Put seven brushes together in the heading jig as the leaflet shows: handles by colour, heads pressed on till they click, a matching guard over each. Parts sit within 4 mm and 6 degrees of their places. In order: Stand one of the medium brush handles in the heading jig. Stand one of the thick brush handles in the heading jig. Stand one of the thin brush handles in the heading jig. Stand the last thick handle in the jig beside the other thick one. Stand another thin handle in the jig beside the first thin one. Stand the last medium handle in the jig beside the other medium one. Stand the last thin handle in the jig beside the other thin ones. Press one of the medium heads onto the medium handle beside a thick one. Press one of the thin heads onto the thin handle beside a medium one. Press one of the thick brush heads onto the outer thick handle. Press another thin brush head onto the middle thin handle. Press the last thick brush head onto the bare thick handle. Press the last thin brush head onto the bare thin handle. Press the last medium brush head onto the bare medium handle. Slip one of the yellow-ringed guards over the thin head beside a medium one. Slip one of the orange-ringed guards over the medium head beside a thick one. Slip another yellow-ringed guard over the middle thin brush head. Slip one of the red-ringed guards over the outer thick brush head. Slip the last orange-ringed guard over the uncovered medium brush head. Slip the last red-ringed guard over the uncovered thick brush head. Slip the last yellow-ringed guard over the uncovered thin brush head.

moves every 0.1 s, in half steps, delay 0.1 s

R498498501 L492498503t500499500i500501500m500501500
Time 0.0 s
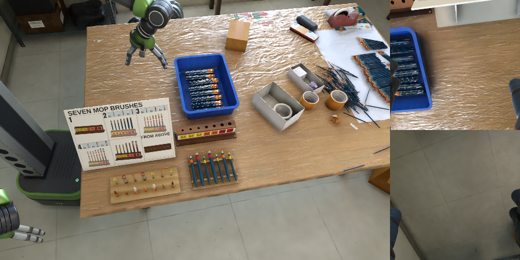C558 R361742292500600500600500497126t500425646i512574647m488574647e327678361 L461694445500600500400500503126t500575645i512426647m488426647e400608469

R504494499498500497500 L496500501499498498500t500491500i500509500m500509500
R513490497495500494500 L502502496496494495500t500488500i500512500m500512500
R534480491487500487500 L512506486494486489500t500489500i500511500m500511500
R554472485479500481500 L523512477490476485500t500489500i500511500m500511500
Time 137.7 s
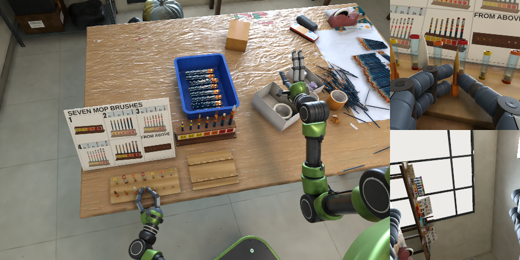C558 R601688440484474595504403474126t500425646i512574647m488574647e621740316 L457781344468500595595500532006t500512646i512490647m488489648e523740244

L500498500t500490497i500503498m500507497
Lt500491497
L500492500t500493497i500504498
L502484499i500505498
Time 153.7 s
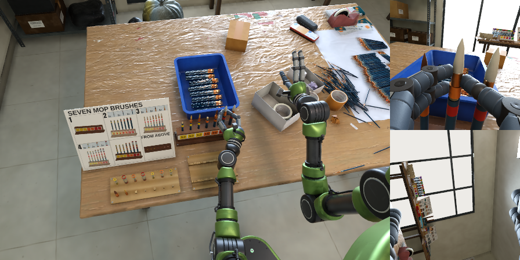C558 R601688440484474595504403474126t500425646i512574647m488574647e621740316 L543743420474500597597498526008t500514644i512490646m488488646e535733276

hold
hold
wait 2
L499510496t500492497i500507497m500508497
L499508496t500501500i500501500m500501500
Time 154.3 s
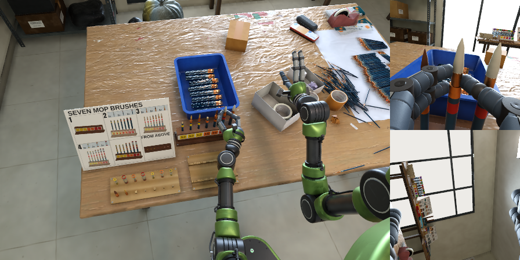C558 R601688440484474595504403474126t500425646i512574647m488574647e621740316 L543744420474500597597498526008t500514644i512490646m488488646e535733276

L499504496t500501500i500499500m500499500
L499502496t500502500i500497500m500497500
L500492497t500502499i500496499m500497499
hold
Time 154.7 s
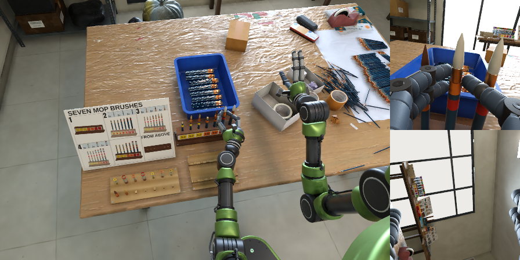C558 R601688440484474595504403474126t500425646i512574647m488574647e621740316 L543745420474501597597498526014t500517645i512488647m488486647e535733275

L501492489i500498500m500498500
L502496480t500500501i500496500m500498500
L500498462t500500501i500497501
L492500445
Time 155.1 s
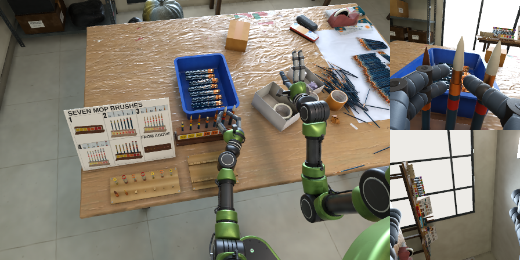C558 R601688440484474595504403474126t500425646i512574647m488574647e621740316 L544744418474501597597498526018t500518645i512484646m488483646e535733274

L471502428t500501500m500499500
L445506418i500499500
L419510414501498502500
L399514412
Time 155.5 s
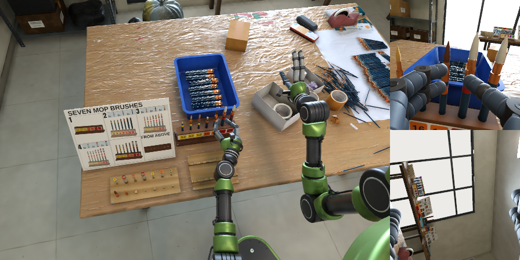C558 R601688440484474595504403474126t500425646i512574647m488574647e621740316 L539745408474502597597498526020t500519645i512483647m488482646e534737264

L389516412
L386516411501498502500
L386516411
L385516410501496502500
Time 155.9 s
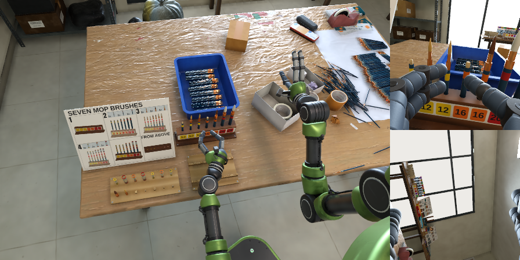C558 R601688440484474595504403474126t500425646i512574647m488574647e621740316 L522748394473501596596499527020t500519645i512482647m488482646e531740251

L385516410
L385518413
L385518413502496499500
L385518413
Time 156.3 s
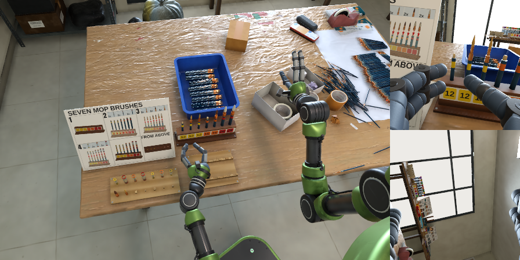C558 R601688440484474595504403474126t500425646i512574647m488574647e621740316 L503750380472501596596499528020t500519645i512482647m488482646e531741241

L386518411500496500500
L385516413501496502500
L385518413
L385518413501496502500
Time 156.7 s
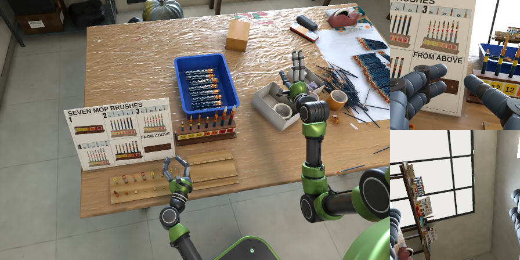C558 R601688440484474595504403474126t500425646i512574647m488574647e621740316 L485753366471501596596499529020t500519645i512482647m488482646e533741237

L385518413
L385516413500496500500
L385516413500496500500
L385518413
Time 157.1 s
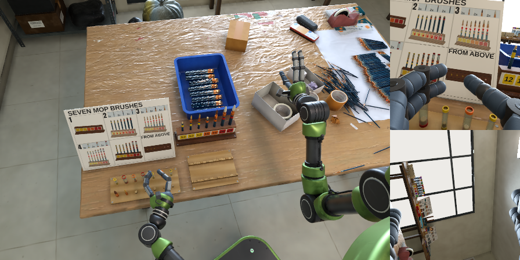C558 R601688440484474595504403474126t500425646i512574647m488574647e621740316 L467756352470500595595500530020t500519645i512482647m488482646e532741238

L386520414500496500500
L388522417
L403536429
L421552445
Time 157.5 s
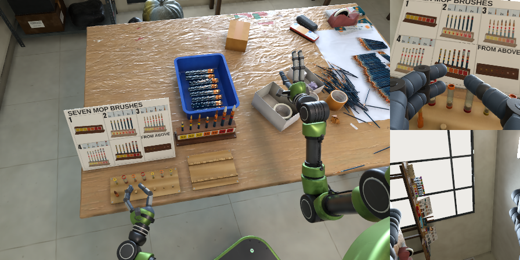C558 R601688440484474595504403474126t500425646i512574647m488574647e621740316 L449760338469500595595499531020t500519645i512482647m488482646e526741241

L448574470
L470586491
L485584510498498501500
L489570522
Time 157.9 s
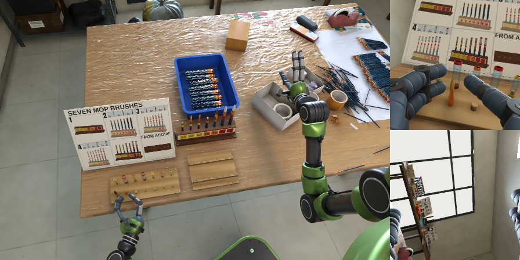C558 R601688440484474595504403474126t500425646i512574647m488574647e621740316 L441771333468499595595499532020t500519645i512482647m488482646e517740244

L489550532
L489534537
L491520533
L493512523
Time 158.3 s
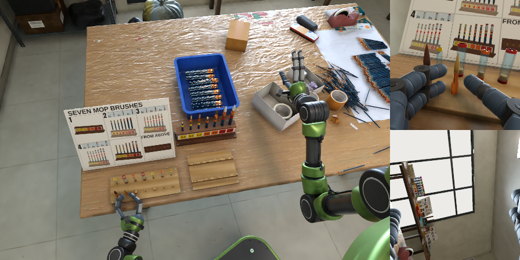C558 R601688440484474595504403474126t500425646i512574647m488574647e621740316 L439779337468500595595500532020t500519645i512482647m488482646e509738248

L496506514
L498500507500500500500
hold
L502498499
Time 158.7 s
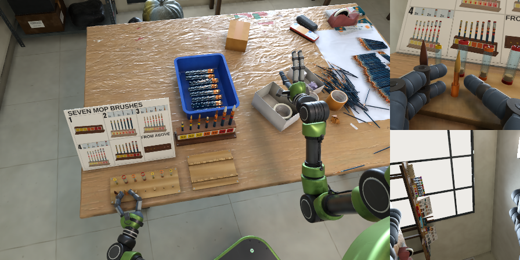C558 R601688440484474595504403474126t500425646i512574647m488574647e621740316 L438781341468500595595500532020t500519645i512482647m488482646e506736250

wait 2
Lt500496500i500505500m500504500
hold
Li500505500m500504500
Lt500496500i500505500m500504500
Lt500496500i500505500m500504500
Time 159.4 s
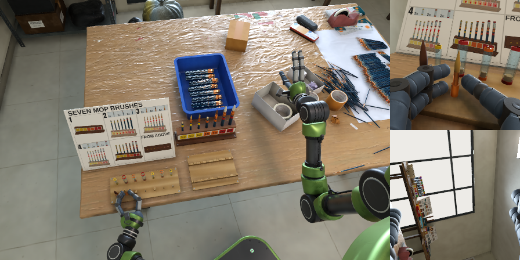C558 R601688440484474595504403474126t500425646i512574647m488574647e621740316 L438781341468500595595500532013t500516645i512486647m488486646e506736250

Lt500496500i500505500m500504500
Lt500496500i500505500m500504500
Lt500501500i500505500m500502500
Lt500498499i500502499
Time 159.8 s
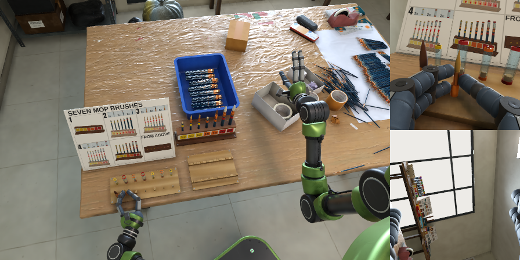C558 R601688440484474595504403474126t500425646i512574647m488574647e621740316 L438781341468500595595500532006t500512645i512491647m488489647e506736250

Lt500495498i500503498m500504498
Lt500492497i500503498
Li500504498m500505498
L502494499
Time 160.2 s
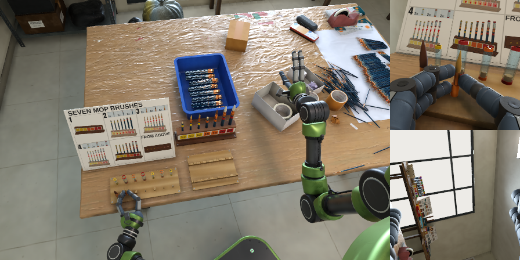C558 R601688440484474595504403474126t500425646i512574647m488574647e621740316 L438781341468500595595500532004t500512645i512492647m488490646e506736250

L502488499i500505498
L502474499
L502456499
L502432499
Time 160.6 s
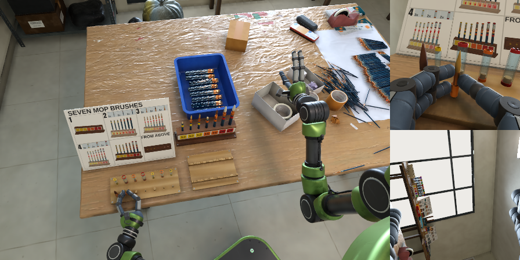C558 R601688440484474595504403474126t500425646i512574647m488574647e621740316 L438780341468500595595500532004t500511645i512492647m488490646e507737249

L504412502
L516404513
L535410531
L557424552503502500500
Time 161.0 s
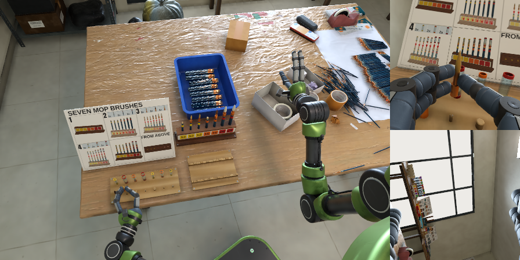C558 R601688440484474595504403474126t500425646i512574647m488574647e621740316 L438768341468501595595500532004t500511645i512492647m488490646e513739247

L576442573
L590454587503504500500
L597462594500504500500
L601466596500504500500
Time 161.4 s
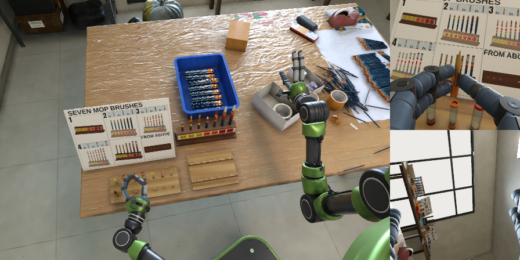C558 R601688440484474595504403474126t500425646i512574647m488574647e621740316 L448757352468500595595500532004t500511645i512492647m488490646e519740246

L601466596500504500500
L601466596
L600464597501504502500
L600464597501504502500
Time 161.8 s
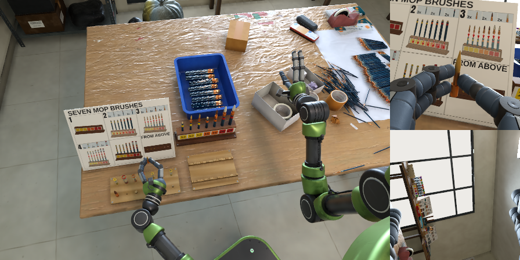C558 R601688440484474595504403474126t500425646i512574647m488574647e621740316 L464752367470500595595500530004t500511645i512492647m488490646e523740247

L600464597500506500500
L600464597
L601466596500504500500
L594468596500504500500
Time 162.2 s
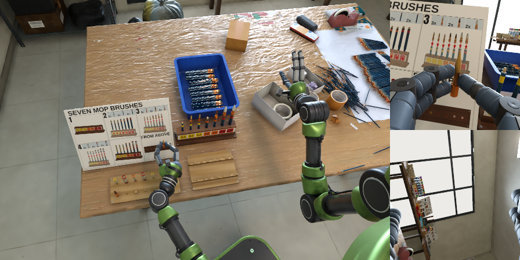C558 R601688440484474595504403474126t500425646i512574647m488574647e621740316 L479747383472500596596500528004t500511645i512492647m488490646e524740252

L586474595
L566482593
L545492589500502500500
L527498576
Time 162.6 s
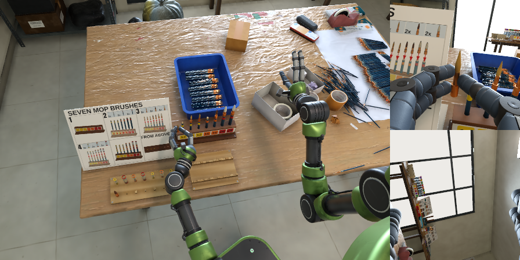C558 R601688440484474595504403474126t500425646i512574647m488574647e621740316 L493743399473500596596500527004t500511645i512492647m488490646e523738261

L513502558
L506502536
hold
hold
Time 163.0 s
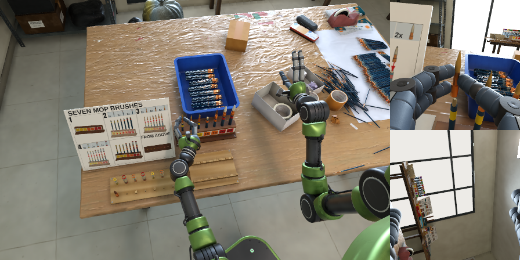C558 R601688440484474595504403474126t500425646i512574647m488574647e621740316 L497743410474500597597500526004t500511645i512492647m488490646e522735270

hold
hold
L500500497
L499504498499500498500
L500508500498500497500
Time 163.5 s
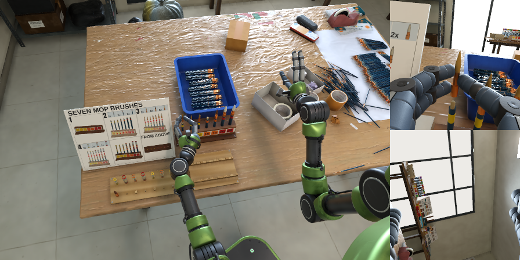C558 R601688440484474595504403474126t500425646i512574647m488574647e621740316 L497743411474500597597500526004t500511645i512492647m488490646e521734271

L500512500
L500514497498500497500
L500514497
L500510497
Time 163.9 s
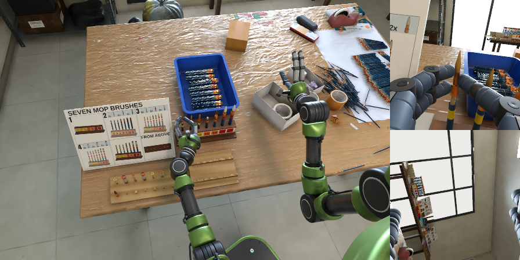C558 R601688440484474595504403474126t500425646i512574647m488574647e621740316 L497745411474502597597499526004t500511645i512492647m488490646e521734271

L500506497
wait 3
L499500498
L499498498t500495499m500506498
L499496498
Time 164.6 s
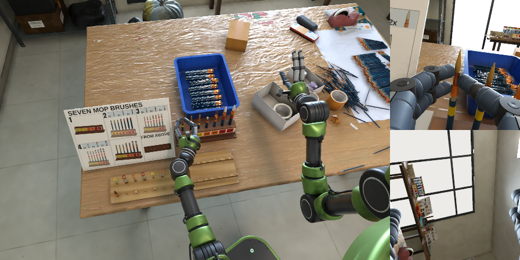C558 R601688440484474595504403474126t500425646i512574647m488574647e621740316 L497746411474502597597499526004t500511645i512492647m488489647e521734271

L500492497
L500488497
L500484497
L500486497
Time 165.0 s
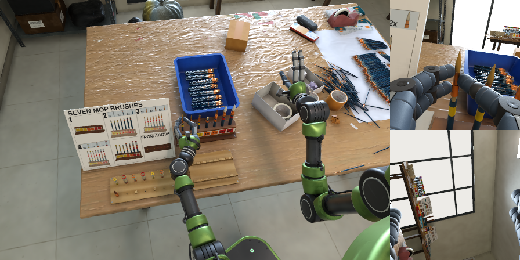C558 R601688440484474595504403474126t500425646i512574647m488574647e621740316 L497746411474502597597499526004t500512646i512492647m488490646e521734271

L500490497
hold
hold
hold
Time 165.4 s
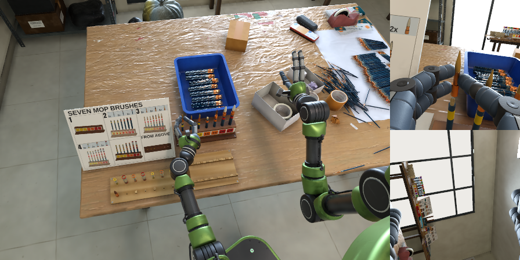C558 R601688440484474595504403474126t500425646i512574647m488574647e621740316 L497744411474502597597499526004t500512646i512492647m488490646e521734271

hold
L499500496
L498504494499500498500
L498508494
L498508494
L499506496
L500504497
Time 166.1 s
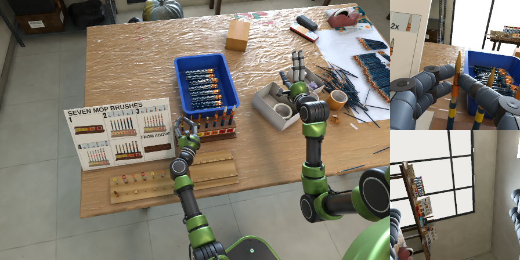C558 R601688440484474595504403474126t500425646i512574647m488574647e621740316 L496745411474503597597498526004t500512646i512492647m488490646e521734271

hold
hold
hold
L500502497t500492496m500506497
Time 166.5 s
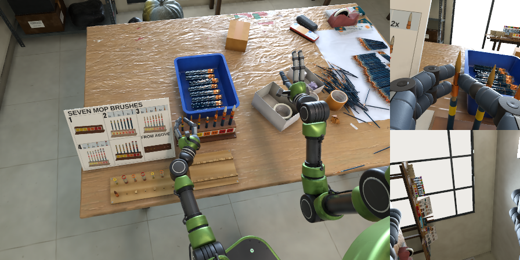C558 R601688440484474595504403474126t500425646i512574647m488574647e621740316 L496746411474503597597498526004t500512646i512492647m488490647e521734271

L500504497t500486493i500510495m500511495
L500510497t500482491i500514494m500515493
L500514497
L500520497i500514494
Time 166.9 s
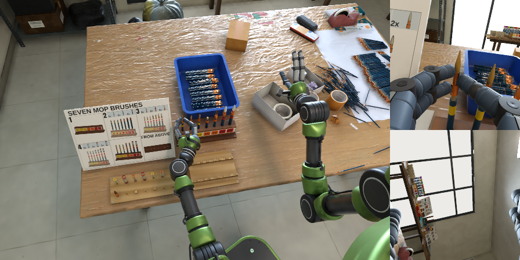C558 R601688440484474595504403474126t500425646i512574647m488574647e621740316 L497746411474503597597498526002t500510645i512492646m488490646e521734271

L500524497
L499526498
L499518498
hold
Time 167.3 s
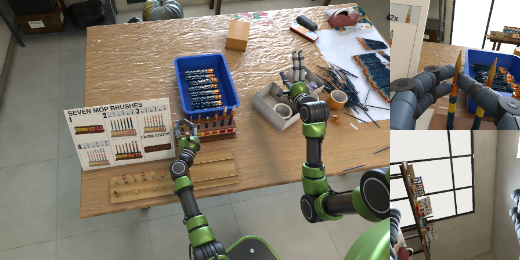C558 R601688440484474595504403474126t500425646i512574647m488574647e621740316 L497748411474502597597498526002t500510645i512493646m488490646e521734271

L499514496
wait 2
L500506497t500487494i500510496m500512495
L500504497t500496498i500504498m500504498
L500500497t500501500i500499500m500499500
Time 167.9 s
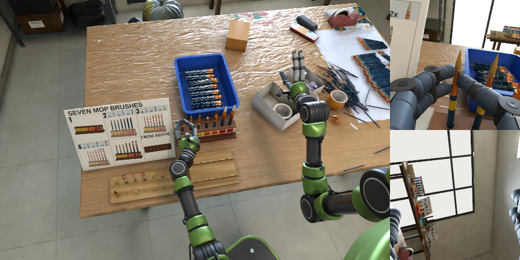C558 R601688440484474595504403474126t500425646i512574647m488574647e621740316 L497749411474502597597498526002t500510645i512492647m488490646e521734272

L499498496t500502500i500498500m500498500
Lt500503500i500497500m500497500
Lt500504500i500496500m500496500
L501494489t500505500i500493500m500495500
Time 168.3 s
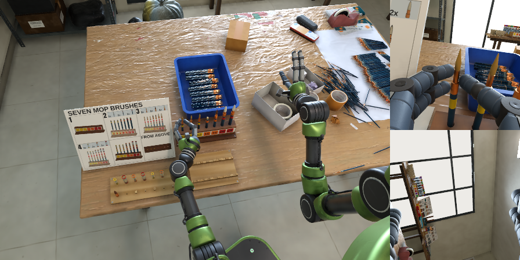C558 R601688440484474595504403474126t500425646i512574647m488574647e621740316 L496749411474503597597498526008t500514645i512490647m488487646e521734271

L504494479t500503500m500497500
L502496460
L494500441
L473504422
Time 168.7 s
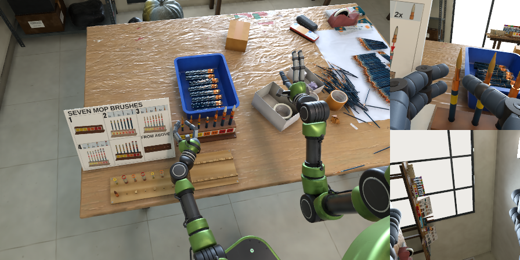C558 R601688440484474595504403474126t500425646i512574647m488574647e621740316 L497748407474503596597498526017t500517645i512484647m488484647e522735269

L451508406501498502500
L428512399
L411514394
L403516393501498502500
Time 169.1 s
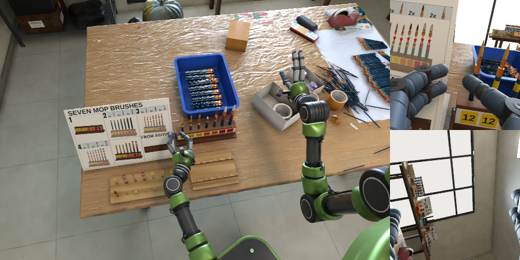C558 R601688440484474595504403474126t500425646i512574647m488574647e621740316 L489750393473503596596499527017t500517645i512483647m488484647e523738258

L401518392503496500500
L401516392
L401518392503496500500
L401516395501496502500
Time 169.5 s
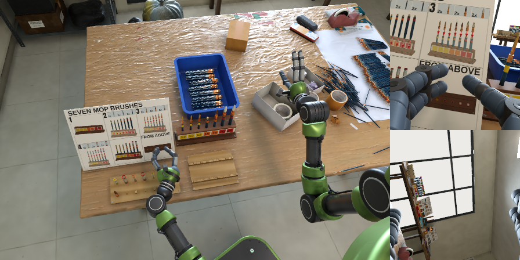C558 R601688440484474595504403474126t500425646i512574647m488574647e621740316 L474753376472502596596499528017t500517645i512483647m488484647e524740250

L401518395501496502500
L400516393501496502500
L400518393501496502500
L400518393501496502500
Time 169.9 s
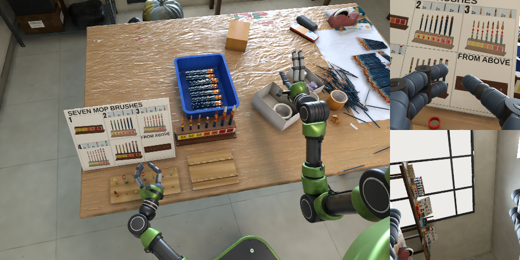C558 R601688440484474595504403474126t500425646i512574647m488574647e621740316 L458756359471501596596499529017t500517645i512483647m488484647e523740246

L401518395501496502500
L401518395
L404520398501496502500
L416534411
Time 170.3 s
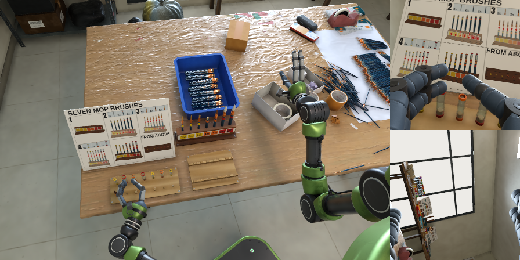C558 R601688440484474595504403474126t500425646i512574647m488574647e621740316 L442759342469501595595500531017t500517645i512483647m488484647e518740245

L431548429
L454572458
L472586484500498500500
L485586507
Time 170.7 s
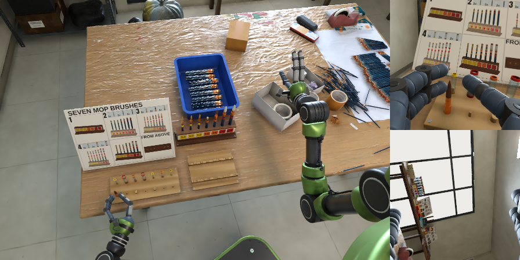C558 R601688440484474595504403474126t500425646i512574647m488574647e621740316 L431767332468500595595500532017t500517645i512483647m488484647e510738245

L489574522
L489552532
L489534537
L491520533
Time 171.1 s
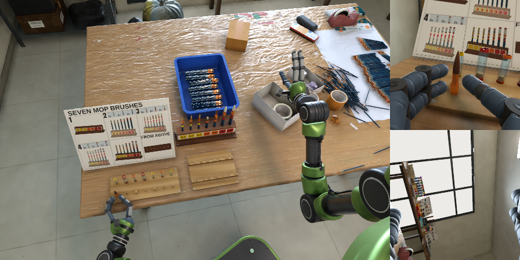C558 R600688440484474595504403474126t500425646i512574647m488574647e621740316 L429779335468499595595500532017t500517645i512483647m488484647e501735249

L494512525
L497506512
L499500506
hold
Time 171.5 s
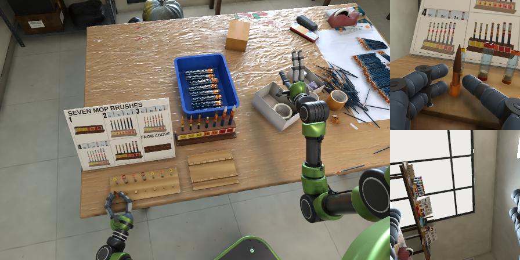C558 R600688440484474595504403474126t500425646i512574647m488574647e621740316 L428781339468500595595500532017t500517645i512483647m488484647e495732253

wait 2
Lt500497500i500504500m500504500
Lt500496500i500505500m500505500
Li500505500m500505500
Lt500496501i500505500m500505500
